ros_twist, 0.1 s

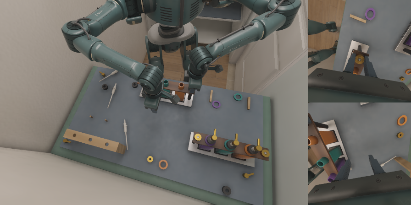R 499 -180 180, 0 0 -100, 91 -41 0, 54. L 437 -3 148, 0 1 -100, 95 -31 0, 25. Base. Camera 756 -176 783, -40 -2 -91, 16 98 -9

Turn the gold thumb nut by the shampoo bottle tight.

right_twist: {linear: {x: 0.000, y: 0.000, z: 0.000}, angular: {x: 0.00, y: 0.00, z: 0.00}}
right_gripper: {position: 0.054}
left_twist: {linear: {x: 0.000, y: 0.000, z: 0.000}, angular: {x: 0.01, y: 0.02, z: -1.74}}
left_gripper: {position: 0.015}
cmd_vel: {linear: {x: 0.000, y: 0.000}, angular: {z: 0.00}}
